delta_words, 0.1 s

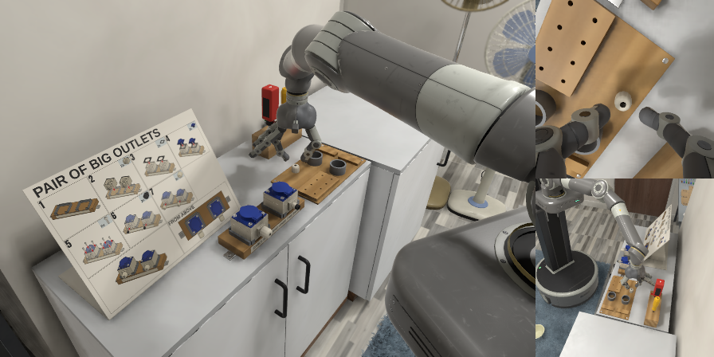R 78 609 976, 0 100 0, -99 0 15, 33, tips 0 -29 176, 30 125 157, 0 27 178, -30 124 157. Base. Camera 674, 0 58 81, 100 1 0

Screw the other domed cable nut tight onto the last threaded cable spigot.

R down 1 tipaway 0 close 1t500500500i500500501m500499500r500500500 B500500500
